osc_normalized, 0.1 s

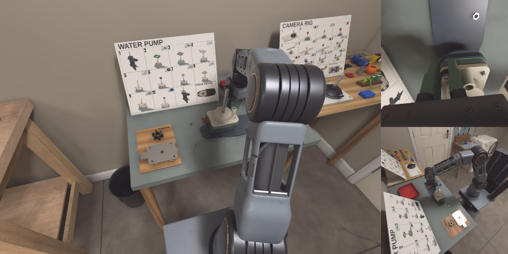R 508 -154 99, -1 3 -100, -99 -12 1, 15. Base. Head -14 49. Camera 16 147 590, 64 -16 -75, -25 -97 0

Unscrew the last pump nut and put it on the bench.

[0.000, 0.000, 0.000, -0.002, 0.003, -0.017, 1.00, 0.000, 0.000, 0.000, 0.000, 0.000]
